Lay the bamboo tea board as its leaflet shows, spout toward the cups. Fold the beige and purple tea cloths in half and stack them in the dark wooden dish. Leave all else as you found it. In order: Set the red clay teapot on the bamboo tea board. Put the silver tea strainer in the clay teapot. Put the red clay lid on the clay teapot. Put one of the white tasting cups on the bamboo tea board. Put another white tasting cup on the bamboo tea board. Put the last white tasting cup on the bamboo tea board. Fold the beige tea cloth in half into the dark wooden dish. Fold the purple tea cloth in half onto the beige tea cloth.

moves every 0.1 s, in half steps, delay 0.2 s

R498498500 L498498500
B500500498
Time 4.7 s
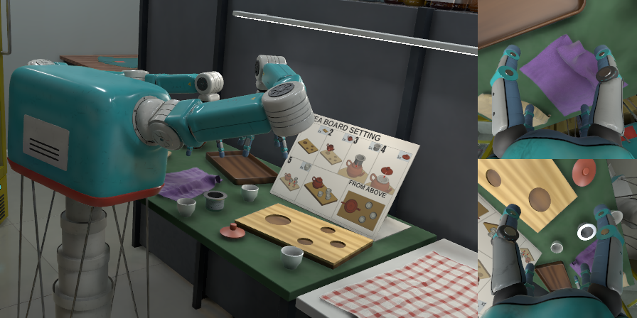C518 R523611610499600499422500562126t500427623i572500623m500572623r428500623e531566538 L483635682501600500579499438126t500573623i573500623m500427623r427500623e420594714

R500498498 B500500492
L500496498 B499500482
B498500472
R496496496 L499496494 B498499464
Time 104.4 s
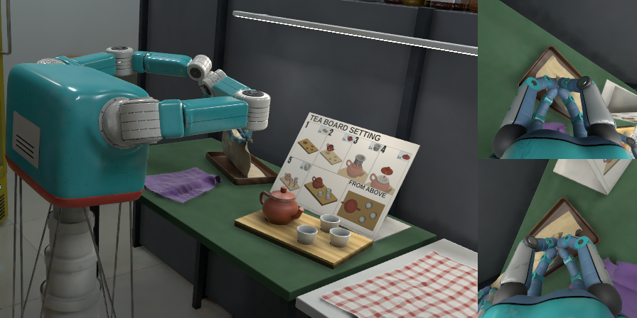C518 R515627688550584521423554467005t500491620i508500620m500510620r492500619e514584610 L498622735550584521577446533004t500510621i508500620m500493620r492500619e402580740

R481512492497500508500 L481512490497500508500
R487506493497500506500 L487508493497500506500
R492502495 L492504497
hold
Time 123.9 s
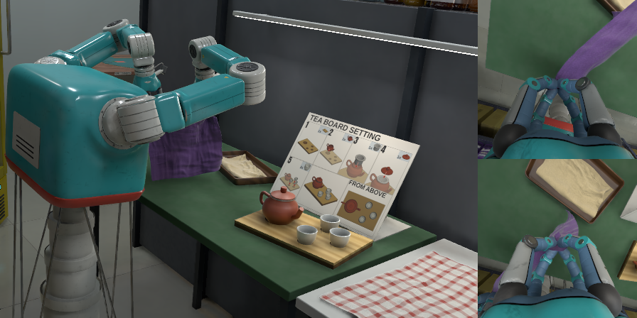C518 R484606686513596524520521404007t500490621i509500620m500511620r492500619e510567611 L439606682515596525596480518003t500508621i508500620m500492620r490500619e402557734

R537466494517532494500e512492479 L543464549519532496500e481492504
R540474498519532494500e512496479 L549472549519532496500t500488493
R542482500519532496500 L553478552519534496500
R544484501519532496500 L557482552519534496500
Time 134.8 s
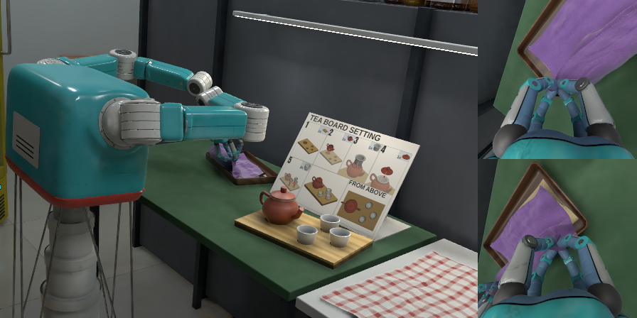C518 R507643686539590517417543465007t500490621i509500620m500511620r492500619e514592610 L494639729539591517539500408003t500508621i507500620m500492620r490500620e404582739

R541520514505500488500 L539528516505500488500
R540516516505500487500 L540524516505500488500
R539512516505500488500 L537522516505500488500
R535510514505500488500 L531520515505500488500
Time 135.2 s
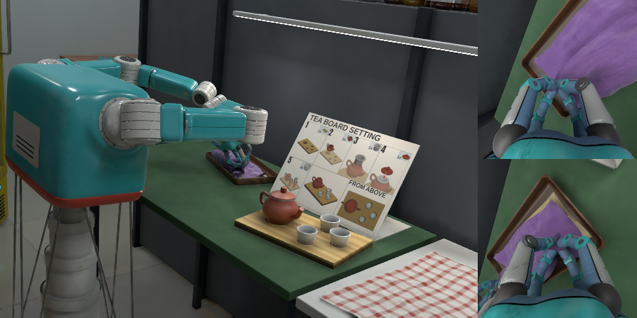C518 R516648689546586519421550466007t500490621i509500620m500511620r492500619e513595610 L503646732546587520539500408003t500508621i507500620m500492620r490500620e408588737

R527508511505500490500 L527514511505500490500
R521506508503500492500 L521510508503500492500
R515504506503500494500 L515506506503500494500
R512502505 L510504505503500494500
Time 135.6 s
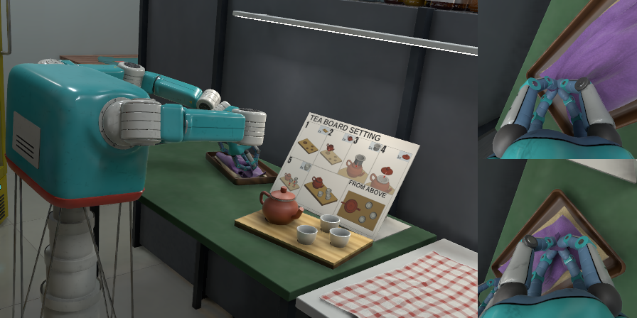C518 R523651692553582522425557468007t500490621i509500620m500511620r492500619e513596611 L510650735552582522539500408003t500508621i507500620m500492620r490500620e411592734

R506500501 L506500501
hold
R500496498
L498496500
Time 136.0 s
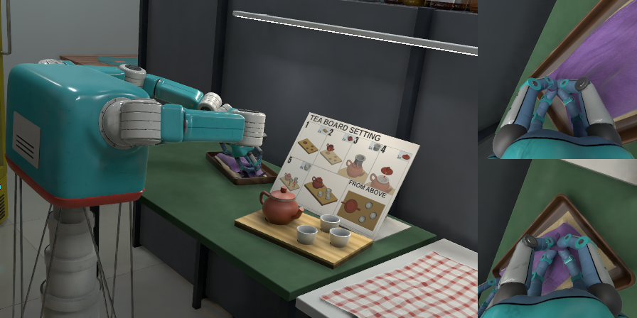C518 R525652693554581523426559468007t500490621i509500620m500511620r492500619e512597611 L512652736554581523539500408003t500508621i507500620m500492620r490500620e413594733

Rr512500493 Lt500489493r514500491
R496496500t500504497i493500495m500493496r504500497 Lt500499498i496500497m500506496r504500497
R494494497t500490501i509500501m500508501r489500502 L498496498t500518502i518500503m500483502r484500503
R492492497t500481502i520500503m500519503r479500504 L498494498t500529503i533500504m500468503r470500504
R494490497t500480502i522500503m500521503r477500504 L500490500t500531502i536500503m500466502r469500504
R494478497t500488501m500514502r485500502 L500478500i523500501m500478501
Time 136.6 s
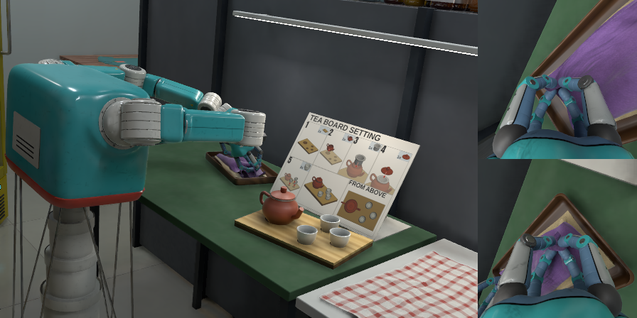C518 R525651693554581523426559468015t500485621i512500620m500514620r488500620e512597611 L512652736555581523539500408019t500517622i514500621m500485621r484500621e413594733

R494464497i507500501r493500501 L498464498i510500499
R492458495498498500500i502500500 L492452497r496500499
R488460495496494500500 L484448496500500502500m500499500
R492472497492486503500 L464448494495500510500
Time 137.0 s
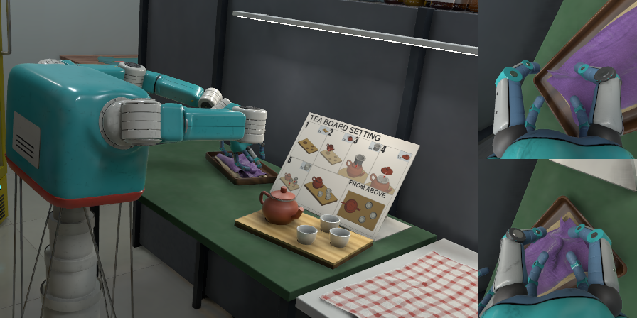C518 R524646693554581523426559468048t500469623i531500623m500530623r469500623e513595611 L512646736555581523539500408071t500542623i542500623m500458623r458500624e412592733

R496484498485478506500 L443452488492500517500
R496490498483472508500 L425454486492500521500
R494490499483470508500 L413456483490500523500
R496490500481470508500 L407454482489500525500
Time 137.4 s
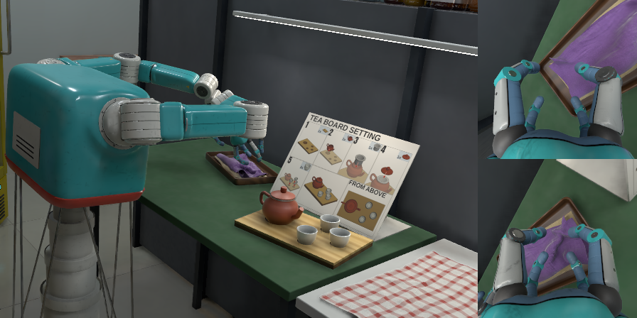C518 R523642692549584523429554455048t500469623i531500623m500531623r469500623e514591610 L503636735547586520539500408072t500543623i543500623m500457623r457500623e408585737

R496490498481470508500 L407454482489500525500
R496492498481470508500 L407456482489500525500
R496492498481470508500 L409456482487500525500
R494492499481470508500 L415460485490500523500
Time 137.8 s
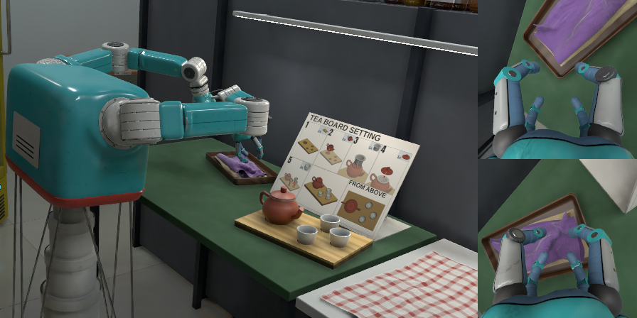C518 R522641692538590521439542433048t500469623i531500623m500531623r469500623e514588610 L483627731532594514539500408072t500543623i543500623m500457623r457500623e397577742

R492492499481470506500 L425464486492500519500
R494492497481472506500 L443470488492500515500
R494492497483474506500 L461480492495500512500e480480502
R496494498487480505500 L478488496e494488499
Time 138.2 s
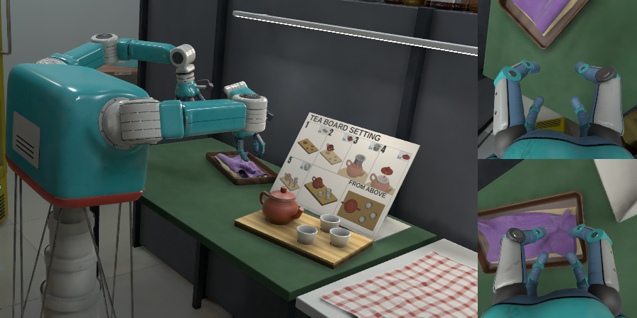C518 R520640692529594515454528416048t500469623i531500623m500531623r469500623e513587612 L465620728517598507539500408072t500543623i543500623m500457623r457500623e388571745

R496496498492488503500 Le498496500
R498496500496494502500
R498496500
hold
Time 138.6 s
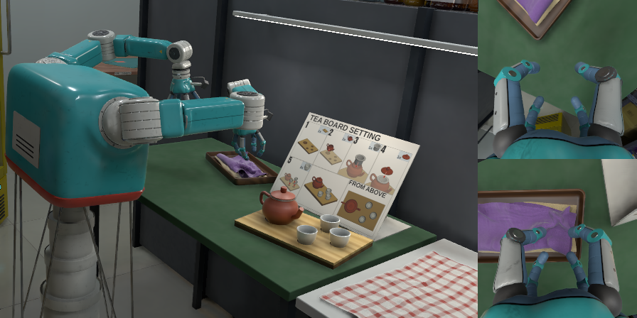C518 R520639691524596510464519409048t500469623i531500623m500531623r469500623e511586614 L461618727513599506539500408072t500543623i543500623m500457623r457500623e385568745

hold
R500502498500506502500t500503500i496500500m500496500r504500500
R498506496500512504500t500502500i496500499m500496499r504500499
R496512496499520506500t500508498i488500497m500489497r512500497
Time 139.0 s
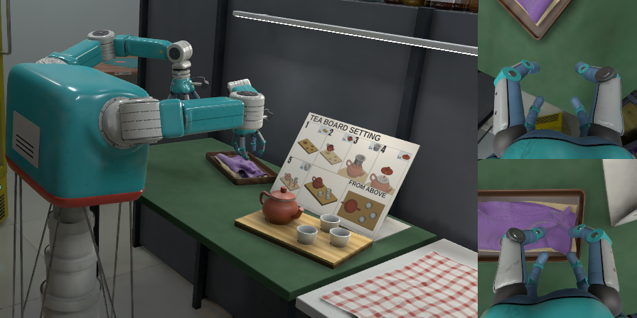C518 R520639691524597510464518408048t500469623i530500623m500531623r469500623e511586614 L461618727513599506539500408072t500543623i543500623m500457623r457500623e385568745

R497516494499526508500t500501500i498500500m500498500r502500500
R497520494499532510500t500506499i491500498m500491498r509500498
R497520494497534512500t500499502i504500502m500503502r497500502
R497516494497530510500t500499501
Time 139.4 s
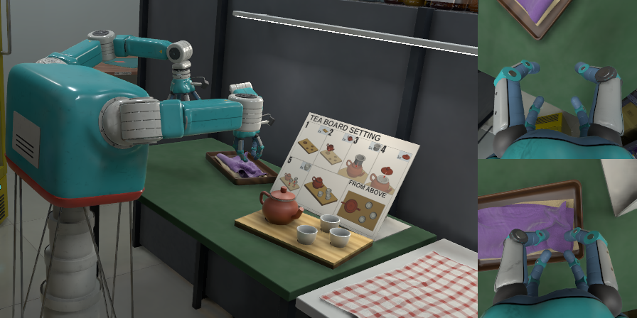C518 R520642690520598506449516416037t500474622i523500622m500524622r476500622e510587615 L461618727513599506539500408072t500543623i543500623m500457623r457500623e385568745

R497514494499522508500
R494520495500514504500
R494526495500506502500i501500500
R494526497r499500500
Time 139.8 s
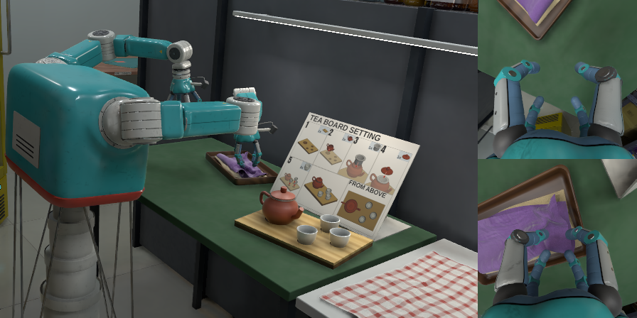C518 R519647689514599501432510427039t500474623i526500623m500526623r474500623e508590616 L461618727513599506539500408072t500543623i543500623m500457623r457500623e385568745

R494524497
R492522497
R492518497
R494510497
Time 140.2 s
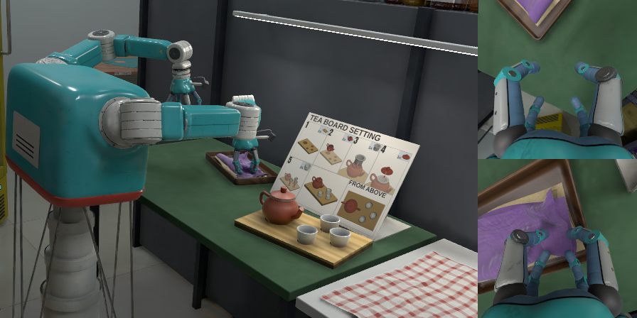C518 R518653689514599500431510428039t500474623i527500623m500526623r474500624e508594616 L461618727513599506539500408072t500543623i543500623m500457623r457500623e385568745

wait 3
Rm500501500
hold
hold
R500498500
R500502500
R498504500
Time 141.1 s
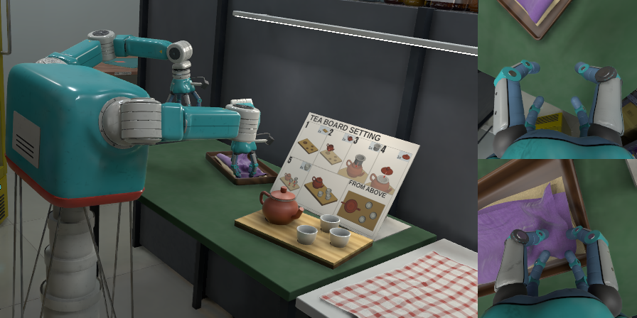C518 R517655689514599500431510428039t500474623i527500623m500527623r474500623e508595616 L461618727513599506539500408072t500543623i543500623m500457623r457500623e385568745

hold
R498500498
R498498498r499500500
R500484498
R498464498
